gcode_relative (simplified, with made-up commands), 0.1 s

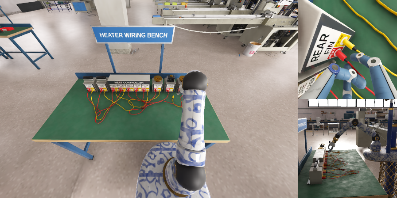R 690 -156 43, 51 -1 -86, -86 -2 -51, 25, tips 0 27 100, 15 7 146, -15 9 146. Base. Head 0 49. Camera 18 151 712, 66 0 -75, 0 -100 0

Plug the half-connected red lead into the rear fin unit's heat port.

G91 G1 X-6.2 Y-0.4 Z1.9 A0.0 B0.0 C0.3 S25.4
M100 (thumb) 0.0 1.1 1.4
